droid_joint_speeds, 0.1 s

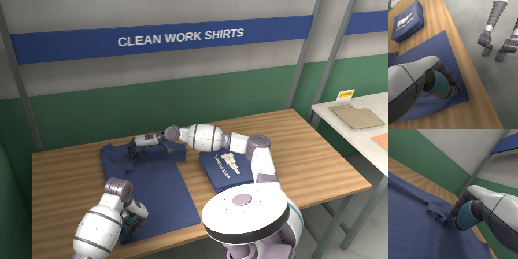R joints 99 68 -67 89 114 -26 -38, 880 -389 47, 41 28 -87, 70 51 49, 0, tips 20 47 153, 29 62 155, 6 61 153. L joints 106 27 -65 112 89 -99 -39, 604 -13 54, 19 31 -93, 46 81 37, 0, tips 22 -50 154, 33 -65 156, 6 -63 154. Torso joints 281. Base. Camera 49 607 1262, 34 -70 -62, -87 -49 8

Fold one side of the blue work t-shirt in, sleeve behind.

[0.00, 0.00, 0.00, -0.01, 0.01, 0.00, -0.01, 1.00, 0.000, 0.000, 0.000, 0.000, 0.000, 0.000, 0.000, 0.000, 0.000, 0.00, -0.03, -0.05, 0.00, -0.05, -0.02, 0.04, 1.00, 0.000, 0.000, 0.000, 0.000, 0.000, 0.000, 0.000, 0.000, 0.000, 0.000, 0.000, 0.000, 0.00]
